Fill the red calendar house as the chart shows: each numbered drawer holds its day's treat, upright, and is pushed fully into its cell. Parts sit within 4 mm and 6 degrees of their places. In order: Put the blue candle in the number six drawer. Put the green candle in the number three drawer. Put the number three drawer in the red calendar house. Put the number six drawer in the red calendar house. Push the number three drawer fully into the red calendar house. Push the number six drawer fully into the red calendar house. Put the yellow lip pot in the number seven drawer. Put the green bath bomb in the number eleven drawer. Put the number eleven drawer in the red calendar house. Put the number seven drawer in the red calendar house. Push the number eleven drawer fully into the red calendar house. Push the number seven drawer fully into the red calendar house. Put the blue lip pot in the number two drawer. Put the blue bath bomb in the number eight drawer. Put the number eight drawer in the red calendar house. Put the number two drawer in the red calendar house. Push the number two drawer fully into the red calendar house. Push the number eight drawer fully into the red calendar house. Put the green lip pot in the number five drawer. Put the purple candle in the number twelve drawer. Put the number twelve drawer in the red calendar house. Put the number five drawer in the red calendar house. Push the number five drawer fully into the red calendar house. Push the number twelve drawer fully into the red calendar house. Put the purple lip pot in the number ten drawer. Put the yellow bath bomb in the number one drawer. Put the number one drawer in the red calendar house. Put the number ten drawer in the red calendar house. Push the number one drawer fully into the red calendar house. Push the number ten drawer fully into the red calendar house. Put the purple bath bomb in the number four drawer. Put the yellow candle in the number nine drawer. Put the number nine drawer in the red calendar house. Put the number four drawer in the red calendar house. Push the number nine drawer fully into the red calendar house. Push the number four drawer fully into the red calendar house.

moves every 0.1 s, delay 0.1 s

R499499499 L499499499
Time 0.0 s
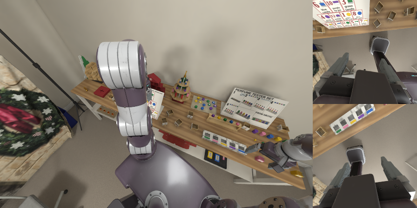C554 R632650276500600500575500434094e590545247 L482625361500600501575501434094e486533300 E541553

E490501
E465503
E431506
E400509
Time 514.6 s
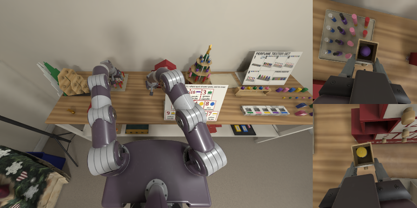C558 R493676407493590542599500515052e520581331 L418668427500591542600500500052e436593339 E500557

R502500498504500503500
R502501498505500504500
R501500498506500504500
R502501498506500504500
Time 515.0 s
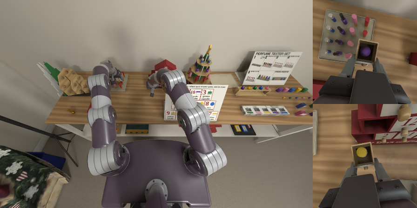C558 R493676407490588546599503515052e521580330 L418668427501591542600500500052e436593339 E500557

R501500498506500504500
R501500498506500504500
R501500497506500504500
R501501497506500504500
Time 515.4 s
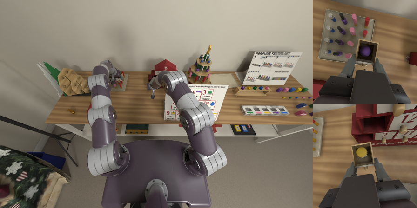C558 R493676407485582555598507516052e522580328 L418668427501591542600500500052e436593339 E500557

R501501497505500504500
R502501497503500502500
hold
R500499500499500499500
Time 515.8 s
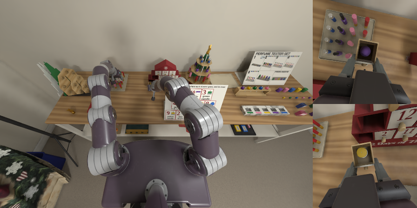C557 R494677406482578559598510516052e524585323 L418667427501591542600500500052e436593339 E500557

R500498499496500498500
R500497500495500497500
R501497499494500496500
R501498499494500496500
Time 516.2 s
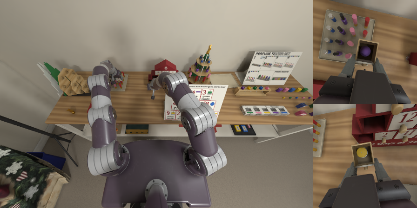C558 R493677407485582555598508516052e523581327 L418668427500591542600500500052e436593339 E500557

R501497499495500496500
R501496500495500496500
R500497499494500497500
R500497500494500497500
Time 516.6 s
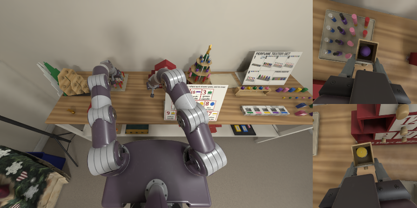C558 R494676407490587548599503515052e521579330 L418668427500591542600500500052e436593339 E500557

R500497500495500497500
R500498499497500498500
R500498499499500499500
hold
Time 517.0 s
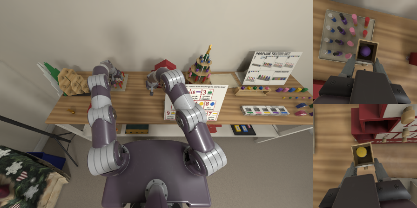C558 R493676407493591542599501515052e520581331 L418668427500591542600500500052e436593339 E500557

hold
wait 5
R502500499502500501500
R502501498505500503500
R502501498506500504500
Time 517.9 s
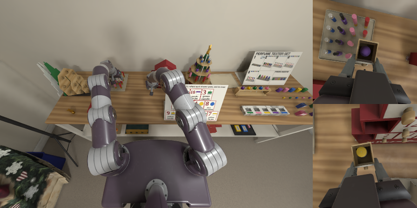C558 R493676407493590542599501515052e520581331 L418668427500591542600500500052e436593339 E500557

R502499498506500504500
R502500498506501503500
R501500499507501504500
R501500498506500504500
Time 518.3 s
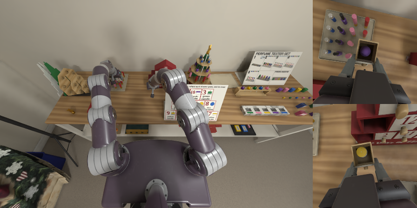C558 R494676407488586550599504515052e521579330 L418668427500591542600500500052e436593339 E500557

R501500497506500504500
R501501497506500504500
R501501496505500504500
R502501496503500502500
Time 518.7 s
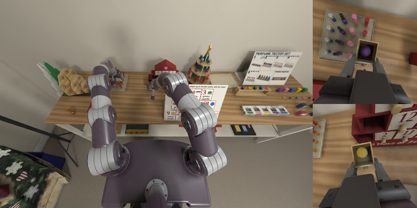C558 R493677407484580558598509516052e523582326 L418668427501591542600500500052e436593339 E500557

hold
R501499500498500499500e495492511 Le501503501
R501498500496500497500
R501498501495500496500
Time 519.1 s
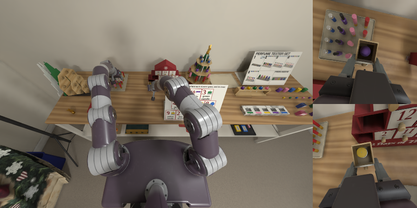C557 R493677407483579559598510516052e523583325 L418667427500591542600500500052e436593339 E500557

R501498499494500496500
R502498498494500496500
R500496499495500497500
R500496500495500497500
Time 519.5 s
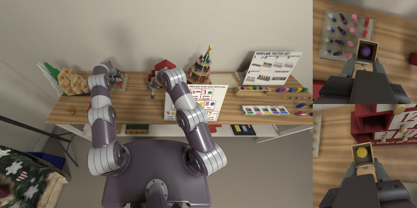C558 R494677406488585552599505515052e521578330 L418667427500591542600500500052e436593339 E500557

R499496499495500497500
R500496499494500497500
R500496500495500497500
R500498500496500498500
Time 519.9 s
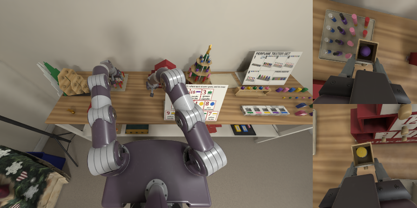C558 R493676407492589545599502515052e520579331 L418667427500591542600500500052e436593339 E500557

R500499499499500499500
R501498499
hold
hold
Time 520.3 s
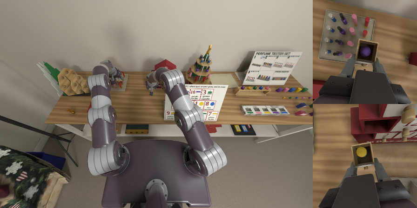C558 R493676407493591542599500515052e520581331 L418667427500591542600500500052e436593339 E500557

hold
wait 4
Re501506499 Le501503501
hold
R502499498502500501500
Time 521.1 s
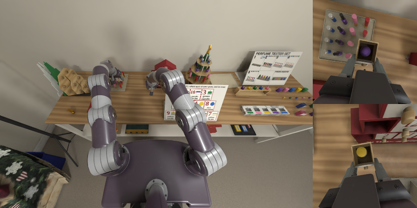C558 R493676407493590542599500515052e520581331 L418668427500591542600500500052e436593339 E500557

R502500498504500503500
R502501498505500504500
R501500498506500504500
R501501498506500504500e503502496 Le501503501
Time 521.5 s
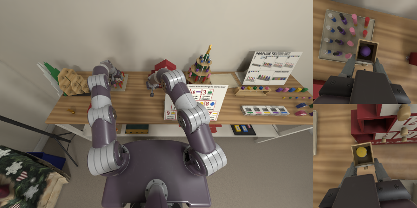C558 R493676407490588546599503515052e521580330 L418668427501591542600500500052e436593339 E500557

R501500498506499504500
R502500498506499504500
R502500498506500504500
R501500498505500504500
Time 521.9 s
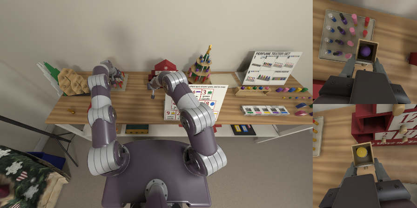C558 R494677407485583554598507516052e522581328 L418667427501591542600500500052e436593339 E500557

R501500497505500504500
R501500497504500503500
hold
R500499499499500499500
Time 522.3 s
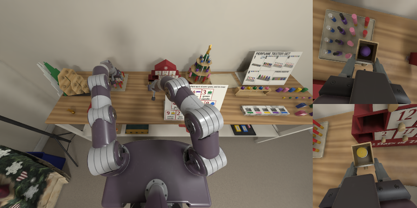C557 R494677406481578559598511517052e525585323 L418667427501591542600500500052e436593339 E500557

R500498500496500497500
R500498500495500496500
R501498499495500496500
R501498499495500496500
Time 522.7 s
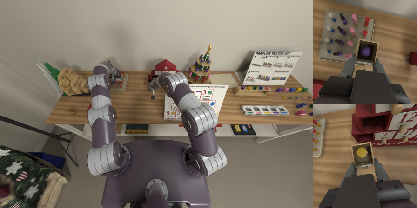C558 R493677407484582555598508516052e523581327 L418668427500591542600500500052e436593339 E500557

R501497499494500496500e495495510 Le501503501
R501497499494500496500
R500497499495500496500
R500496500495500497500
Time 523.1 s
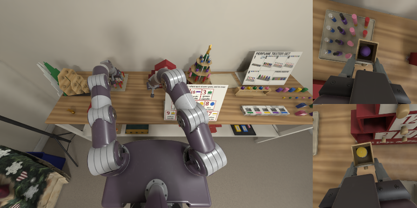C558 R494676407490587548599503516052e521579330 L418667427500591542600500500052e436593339 E500557

R500496500495500497500
R500498500496500498500
R500498500
hold
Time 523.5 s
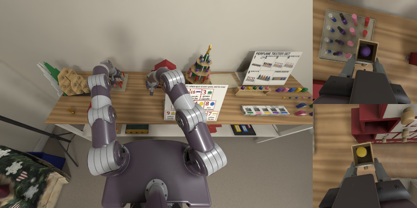C558 R493675407493591542599501516052e520581331 L418667427500591542600500500052e436593339 E500557

hold
hold
R502499499503500501500
R502500498505500502500
R502500498506500503500
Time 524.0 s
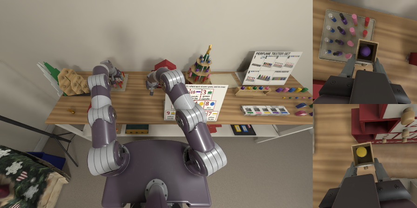C558 R493676407492590543599501516052e520581331 L418667427500591542600500500052e436593339 E500557

R501500498506500504500
R502500498506500504500
R502500498506500504500
R501500498506500504500
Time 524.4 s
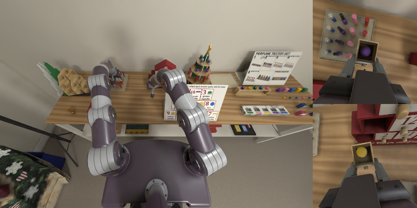C558 R494676407488586550599504516052e521579330 L418667427501591542600500500052e436593339 E500557

R501500497506500504500
R501500497506500504500
R501501496505500504500
R502502496503500502500
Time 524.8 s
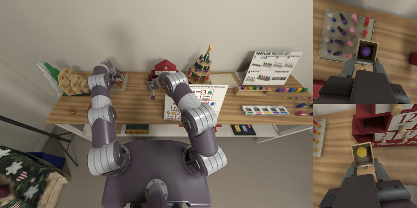C558 R494676407484581557598508516052e523582326 L418668427501591542600500500052e436593339 E500557

hold
R500499500498500499500
R500498500496500497500
R500497501495500496500
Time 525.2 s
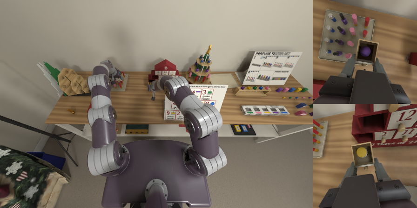C557 R493677407482579559598510517052e524583325 L418667427500591542600500500052e436593339 E500557

R501497499494501496500
R502498498494501496500
R501497498495500496500
R500496499495500497500
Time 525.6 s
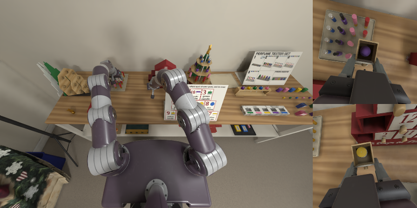C558 R494676406488585552599505515052e521578330 L418668427500591542600500500052e436593339 E500557

R500497499494500497500
R500497500494500497500
R500497500495500497500
R500497500497500498500
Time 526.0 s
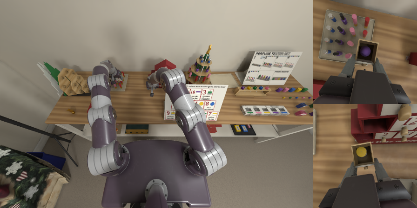C558 R493676407492589544599501515052e520580331 L418667427500591542600500500052e436593339 E500557

hold
hold
hold
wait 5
Re501505499 Le501503501
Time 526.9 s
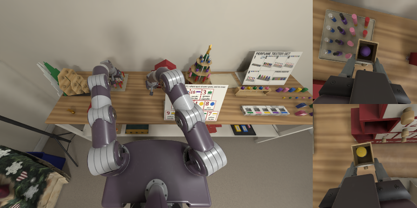C558 R493675407494591542599500515052e520581331 L418667427500591542600500500052e436593339 E500557

hold
R502499498502500501500
R502500498504500503500
R502501498506500504500e504500496 Le501503501
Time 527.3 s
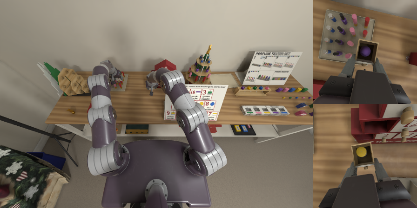C558 R493675407493590543599500515052e520581330 L418668427500591542600500500052e436593339 E500557

R501501498506500504500
R502500498506500504500
R502500498506500504500
R501500498506500504500
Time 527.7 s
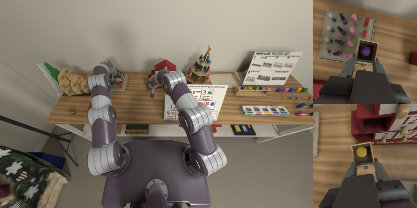C558 R493676407489587549599504515052e521581329 L418668427500591542600500500052e436593339 E500557

R501500498506500504500
R501500498506500504500
R501501497506499504500
R501500497504499503500
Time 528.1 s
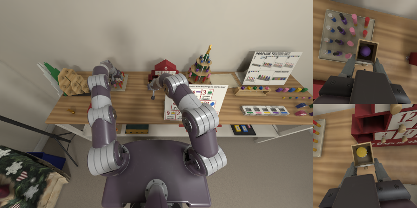C558 R494677407484581557598509516052e523583325 L418668427501591542600500500052e436593339 E500557

hold
R501499499499500499500
R500499500496500497500
R500498500495500496500
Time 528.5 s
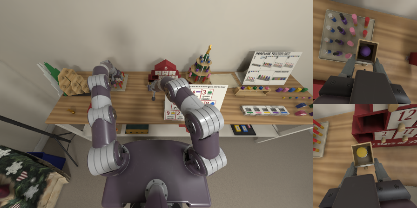C557 R494677406482579559598510517052e525585323 L418668427500591542600500500052e436594339 E500557

R501498499494501496500
R501497499494501496500
R501497499494500496500
R501497499495500497500
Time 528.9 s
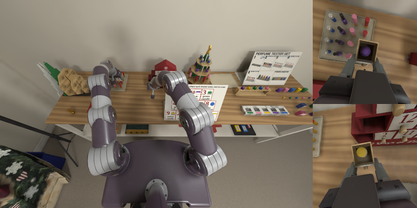C558 R494677407487584552599506515052e522580329 L418668427500591542600500500052e436593339 E500557

R500497499495500497500
R500497500495500496500
R500497500495500496500
R500498499496500498500
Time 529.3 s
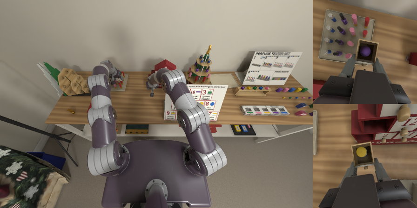C558 R493676407491589545599502515052e520580330 L418668427500591542600500500052e436593339 E500557

hold
R501498499
hold
hold
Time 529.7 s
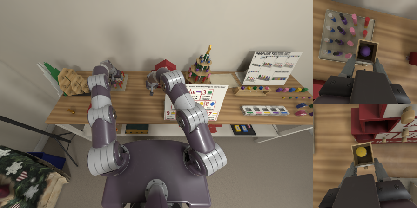C558 R493676407493591542599501515052e520581330 L418668427500591542600500500052e436593339 E500557

hold
R501499499502500501500
R501500499504500502500
R502500498505500502500
R502500498504500503500
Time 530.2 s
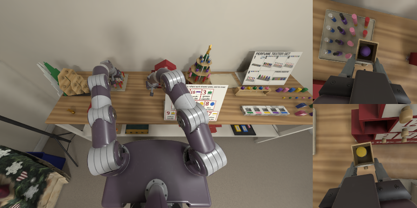C558 R493676407492589545599502515052e520581330 L418668427501591542600500500052e436593339 E500557

R501499499504500503500
R501501498504500503500
R501500498505500503500
R502500498505500503500
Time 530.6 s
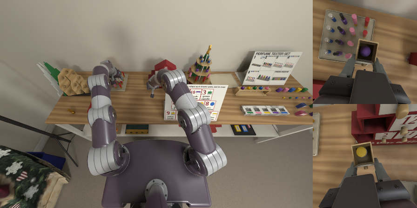C558 R493676407488586550599505516052e521580329 L418668427501591542600500500052e436593339 E500557

R502500498505500502500
R501500497504500502500
R500500497504500503500
R501500498504500503500
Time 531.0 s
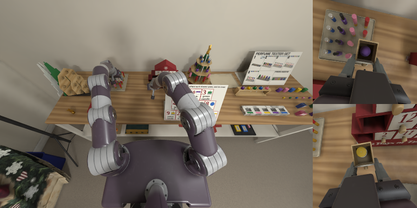C558 R494677406485582556598507516052e522581327 L418668427501591542600500500052e436593339 E500557

R502500498503500502500
hold
hold
hold
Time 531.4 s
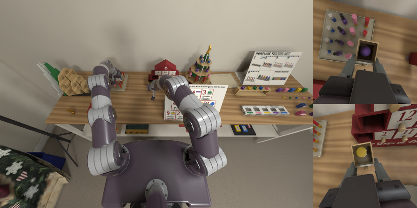C557 R494677406483580558598509516052e524583325 L418668427500591542600500500052e436593339 E500557

hold
hold
R500495495
R500490492
R499488491
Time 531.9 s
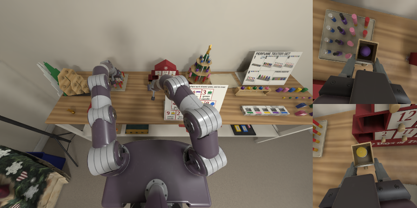C558 R493676405483580558598509516052e524583324 L418668427501591542600500500052e436593339 E500557

R499487492
R500484494500500501500
R500480496
R501478496
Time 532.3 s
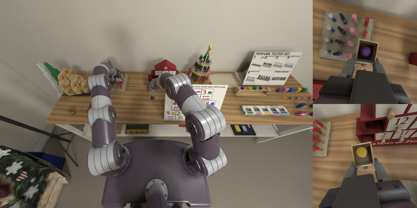C558 R493670403483579558598509516052e524578321 L418668427501591542600500500052e436594339 E500557

R500479497
R500478498
R500477498
R501477497
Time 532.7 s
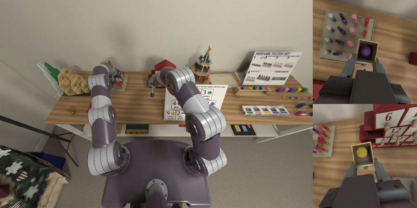C557 R493662403483579558598510516052e524570320 L418668427500591542600500500052e436593339 E500557

R501478497
R500478497
R500480498499500501500
R500487498
